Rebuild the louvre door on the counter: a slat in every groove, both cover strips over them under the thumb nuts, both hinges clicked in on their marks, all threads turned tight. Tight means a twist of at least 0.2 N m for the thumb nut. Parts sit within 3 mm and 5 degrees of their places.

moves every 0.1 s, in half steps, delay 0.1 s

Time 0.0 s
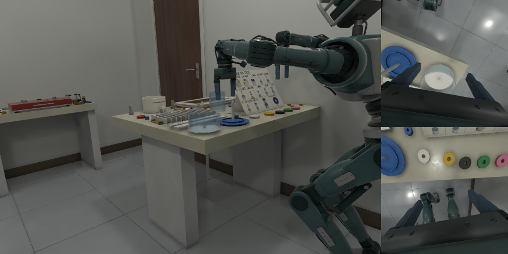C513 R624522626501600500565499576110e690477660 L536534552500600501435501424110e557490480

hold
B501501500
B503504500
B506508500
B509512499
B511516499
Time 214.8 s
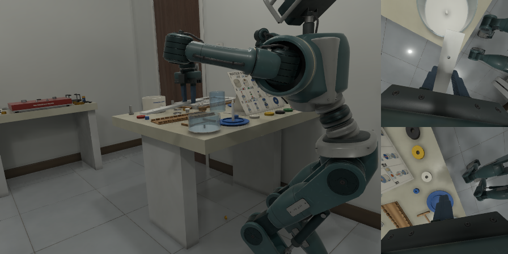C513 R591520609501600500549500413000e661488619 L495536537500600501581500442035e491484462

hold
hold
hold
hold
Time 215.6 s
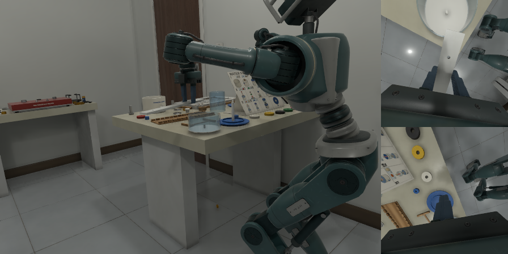C513 R591520609501600500549500413000e661488619 L495536537500600501581500442035e491484462

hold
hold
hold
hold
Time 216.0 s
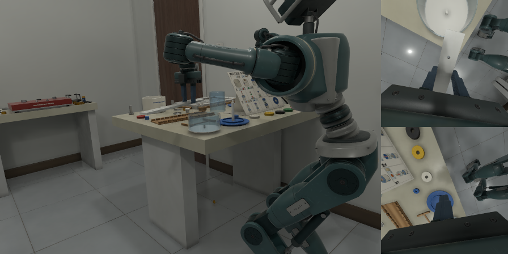C513 R591520609501600500549500413000e661488619 L495536537500600501581500442035e491484462

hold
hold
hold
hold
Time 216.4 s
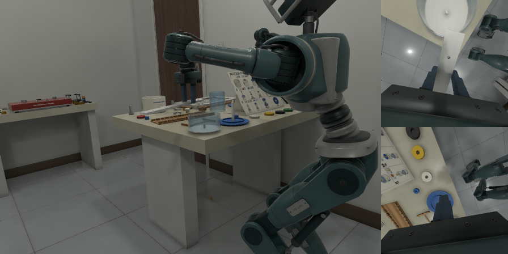C513 R591520609501600500549500413000e661488619 L495536537500600501581500442035e491484462

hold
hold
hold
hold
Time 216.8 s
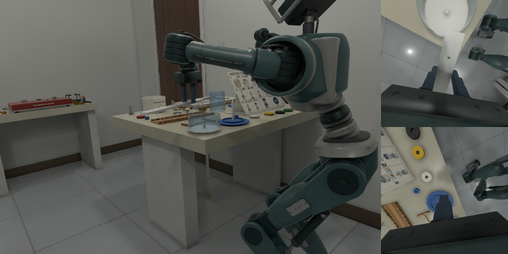C513 R591520609501600500549500413000e661488619 L495536537500600501581500442035e491484462

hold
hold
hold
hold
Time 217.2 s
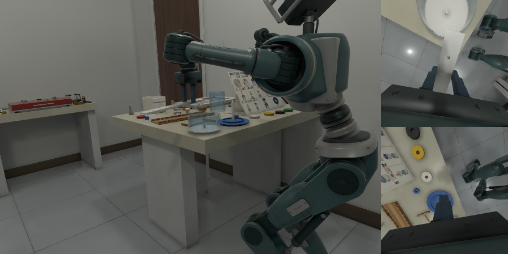C513 R591520609501600500549500413000e661488619 L495536537500600501581500442035e491484462

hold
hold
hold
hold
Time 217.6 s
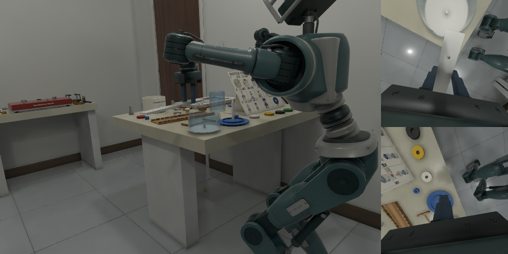C513 R591520609501600500549500413000e661488619 L495536537500600501581500442035e491484462

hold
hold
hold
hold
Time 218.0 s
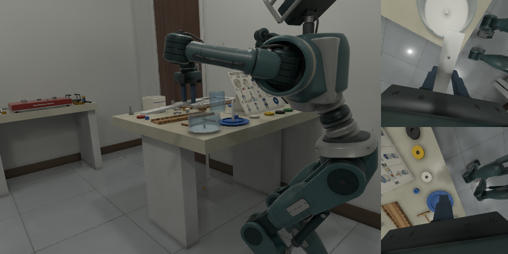C513 R591520609501600500549500413000e661488619 L495536537500600501581500442035e491484462

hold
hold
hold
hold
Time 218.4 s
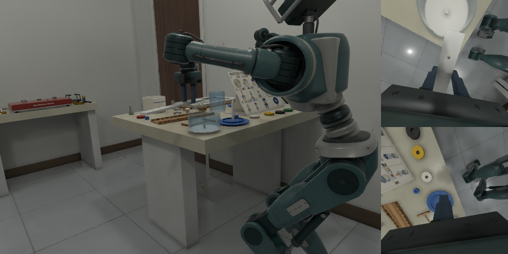C513 R591520609501600500549500413000e661488619 L495536537500600501581500442035e491484462

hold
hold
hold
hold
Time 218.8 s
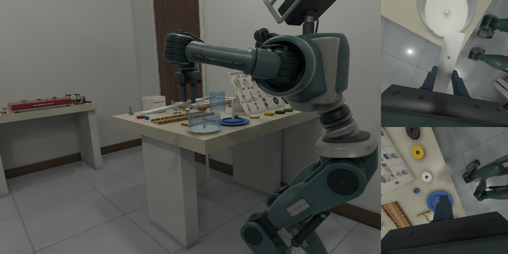C513 R591520609501600500549500413000e661488619 L495536537500600501581500442035e491484462

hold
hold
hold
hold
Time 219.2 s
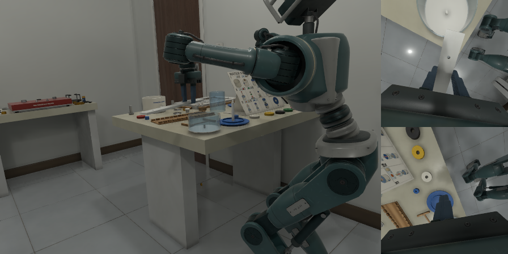C513 R591520609501600500549500413000e661488619 L495536537500600501581500442035e491484462

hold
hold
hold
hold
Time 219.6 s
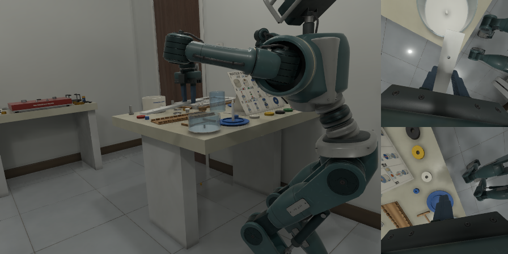C513 R591520609501600500549500413000e661488619 L495536537500600501581500442035e491484462

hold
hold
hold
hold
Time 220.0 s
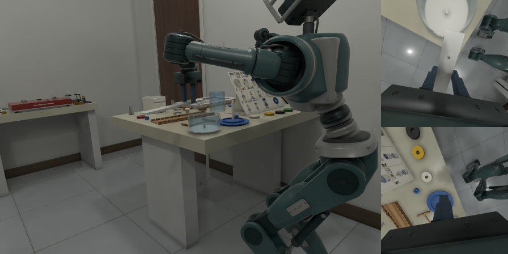C513 R591520609501600500549500413000e661488619 L495536537500600501581500442035e491484462

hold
R510512502500490500500
R523526503500478500500
R542548503500460500500
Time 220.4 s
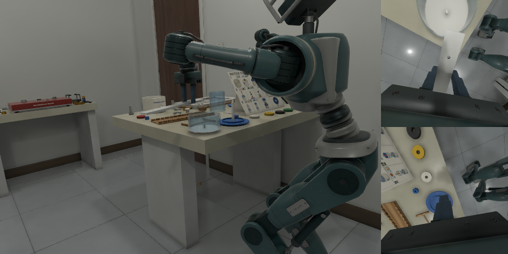C513 R593521610501600500553500415000e662489619 L495536537500600501581500442035e491484462

R558566505500444500500
R568580506500432500500
R572584508500428500500
R573586507500426500500
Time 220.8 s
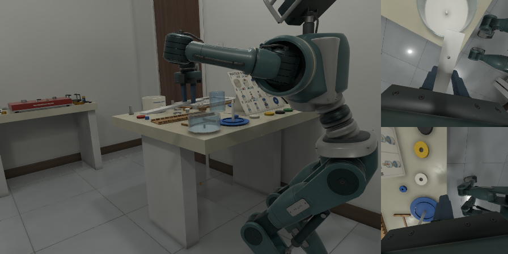C513 R605535611501600500583500444000e674500613 L495536537500600501581500442035e491484462

R573584507500426500500e574564430
R573584507500426500500
R573584507501426499500
R573584507500426497500e558534416
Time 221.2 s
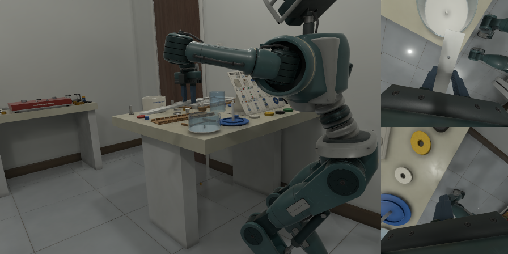C513 R620553612500600500600500493000e690513599 L495536537500600501581500442035e491484462

R573584507500426497500e549526416
R575586508500426500500e542518414
R573584507500426500500e538504421
R565574506500434500500e528494440
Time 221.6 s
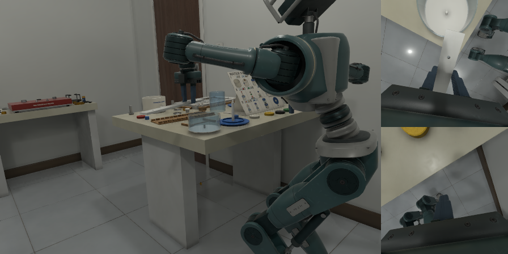C513 R636571613501600499590500545000e701518581 L495536537500600501581500442035e491484462

R555562505500444500500e519480459
R540544503501460499500e513464482
R525528503501474499500e507460499
R513514502500486500500e504466504
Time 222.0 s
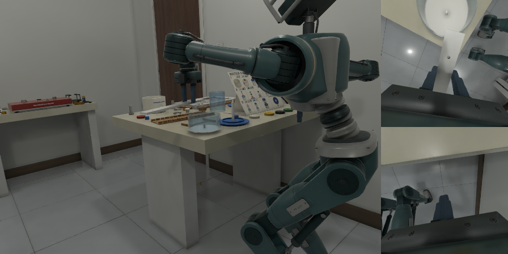C513 R646583614501600499568500573000e706514572 L495536537500600501581500442035e491484462

R504506501500494500500e503476506
R501502501
R500500500
hold
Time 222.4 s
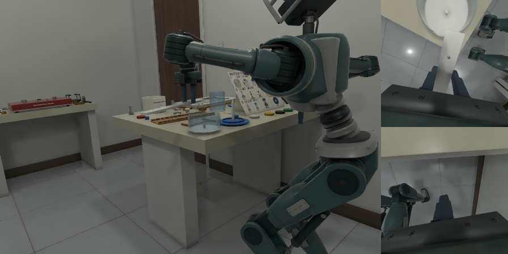C513 R648584614501600499565500576000e706509573 L495536537500600501581500442035e491484462

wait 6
R500500503503502503540
R497500506507506507540e503488492
R491498508513514513540e506482483
R487498513518520516540e506480480
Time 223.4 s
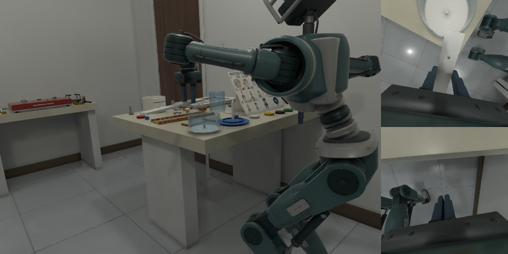C513 R647584614499600502566500575008e706509572 L496536537500600501581500442035e491484462

R486498514521524519500e506478477
R486500514521524519500e506474480
R487498515520522517500e504472487
R490498513517518514500e504480487
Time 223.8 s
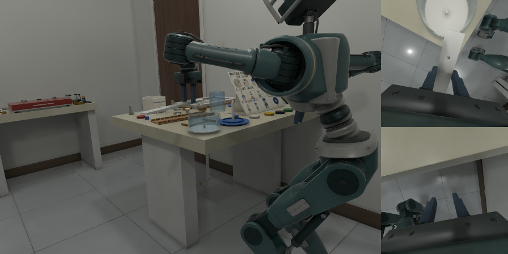C513 R644584617488598517578499563044e708504567 L495536537500600501581500442035e491484462

R493498510513512510500e501486493
R496498504507508507500e501486496
R499500501504504504500
Re497486506
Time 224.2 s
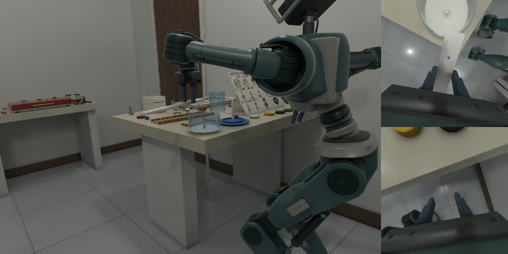C513 R643584619483595527584500555048e708500566 L495536537500600501581500442035e491484462

R499500501
hold
hold
hold
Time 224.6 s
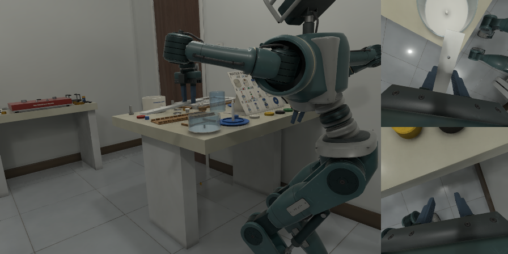C513 R643584619482594528584500554048e708498567 L495536537500600501581500442035e491484462

hold
R494488497499502499500e497486508
R485472493496502499500e494470517
R470448487493504499500e494470517
R459428484490504498500e491488517
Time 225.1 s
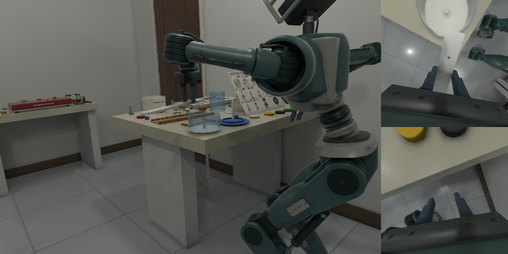C513 R640580618483595526585500553048e708495568 L495536537500600501581500442035e491484462

R449416480486506497500
R442414478483506497500
R437414475483506497500
R431418472483508497500e468520579
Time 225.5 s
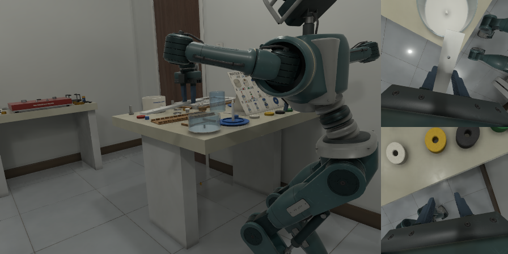C513 R630562615486597518587503549048e705493574 L495536537500600501581500442035e491484462

R423428469482508496500
R416440468477510494500
R407464462476510493500
R403482455475512491500
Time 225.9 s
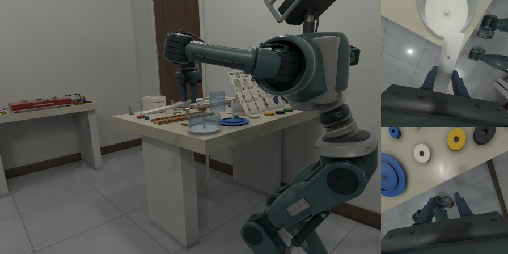C513 R613548608491599505590506543048e695497594 L495536537500600501581500442035e491484462

R406494444473512490500
R412498433472512491500
R422500420475512491500
R432500410475512491500
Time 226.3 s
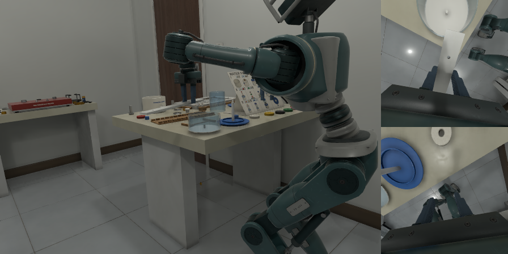C513 R594547596497599486594507534048e672501615 L495536537500600501581500442035e491484462

R439498403475512488500
R445498400475512488500
R446498399475512488500e397512520
R447498403475512488500
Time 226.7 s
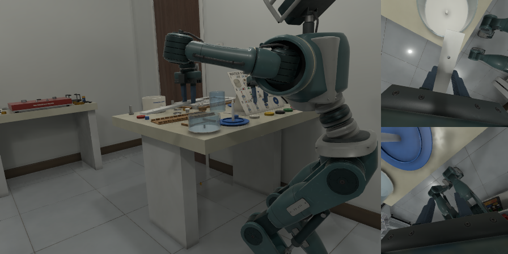C513 R582547576504595469597504524048e649505624 L495536537500600501581500442035e491484462

R452496413479510490500
R460498427483508491500
R472500449486506494500
R482500467490504496500
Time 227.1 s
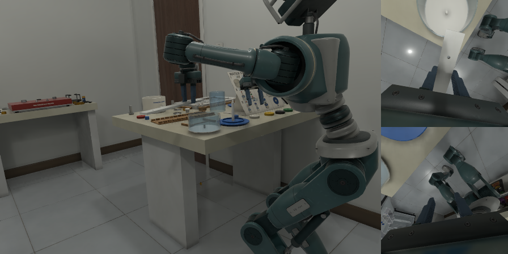C513 R572546558509589456598499518048e630508625 L495536537500600501581500442035e491484462

R490500484
R496498493
R499500499499500501500
R500500500
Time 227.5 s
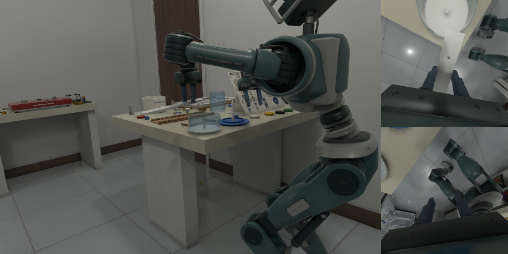C513 R571546555509588453599498516048e625509625 L495536537500600501581500442035e491484462

R500500500
hold
hold
R508502514503502500500
R518504530506504497500
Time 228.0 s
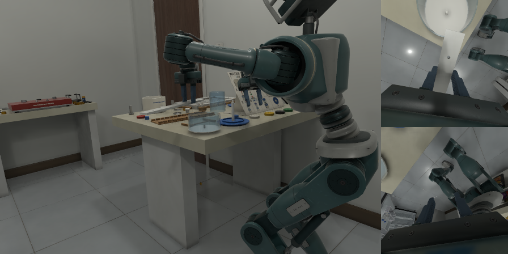C513 R571546555509588453599499516048e625509625 L495536537500600501581500442035e491484462

R535506556510508496500
R549508576513512496500
R557508590516514496500
R561510594518514496500e605478487
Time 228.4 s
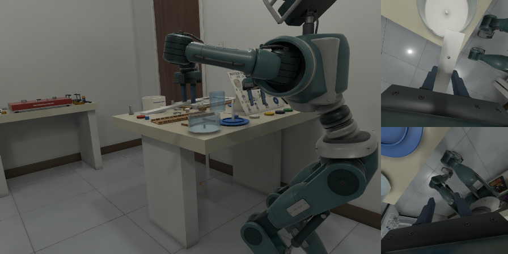C513 R579547568508591459599495509048e637508625 L495536537500600501581500442035e491484462

R563510598518514496500
R563510598517514495500
R564510597518514493500
R561510597518514493500
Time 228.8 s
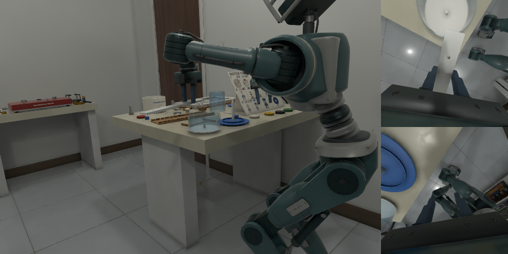C513 R592549588507595470600492498048e659504621 L495536537500600501581500442035e491484462

R561510597518514496500
R561510597518514496500
R564508597518514493500
R564508597518516493500
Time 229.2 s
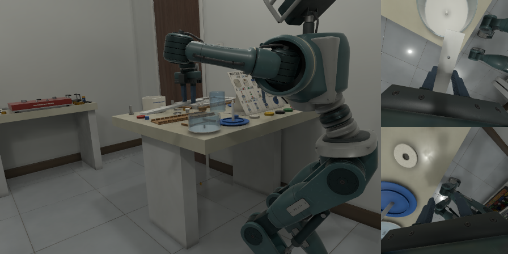C513 R605552608508598482599489487048e674501614 L496536537500600501581500442035e491484462

R563508598518516496500
R561510597518514496500e531496478
R561508597518514493500e523498480
R563508598518514493500e520498483
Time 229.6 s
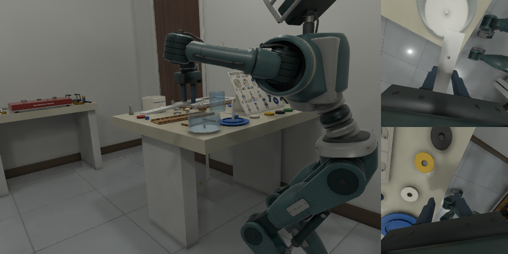C513 R618553629510599493596488475048e682499608 L496536537500600501581500442035e491484462

R564508597518514496500e517498486
R563508595518514496500
R563508598520516495500
R563508598520516495500
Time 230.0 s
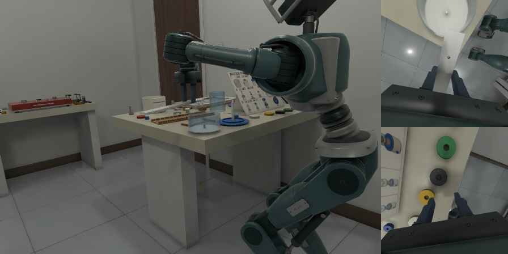C513 R631555649514599504592488463048e686499605 L496536537500600501581500442035e491484462

R563508598518514496500
R561508597518514496500
R561508597520514495500
R561506597520514495500
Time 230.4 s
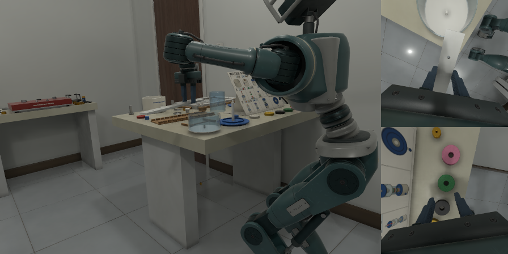C513 R647557672519597516587491451048e684498606 L495536537500600501581500442035e491484462

R561506597518514496500
R561508597518514496500
R560508598518514496500
R560510595520514495500
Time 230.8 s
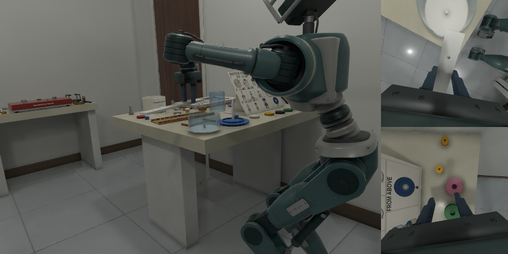C513 R659558689524594525582494443048e681499609 L495536537500600501581500442035e491484462

R550520583517512495500
R537530564513510496500
R521532538
R507530518506502500500
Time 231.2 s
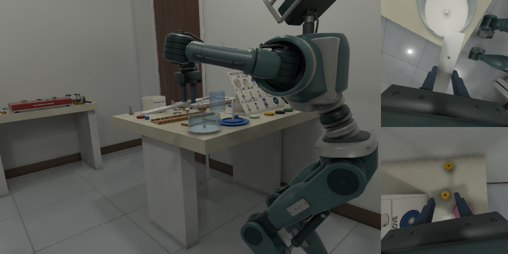C513 R669562705530590532576497435048e672503615 L495536537500600501581500442035e491484462

R497520506
R496512501
hold
hold
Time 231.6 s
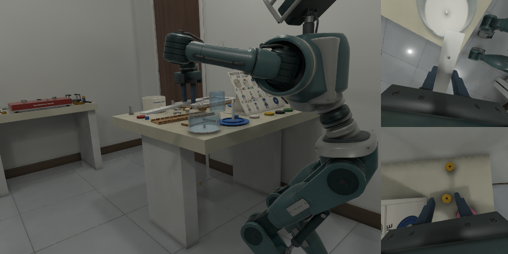C513 R669566706530589533576499435048e671504616 L495536537500600501581500442035e491484462

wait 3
R497508494497500500493
R494518491
R494528491
R496532493
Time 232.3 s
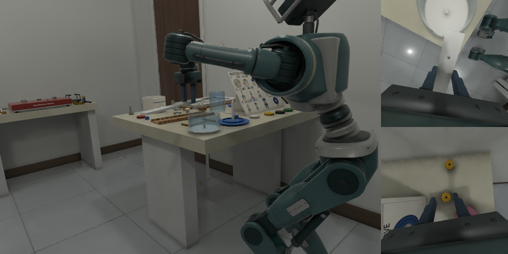C513 R668568705530590532576498435041e670505616 L495536537500600501581500442035e491484462

R499528496
R499520499
R500510500
R500504500
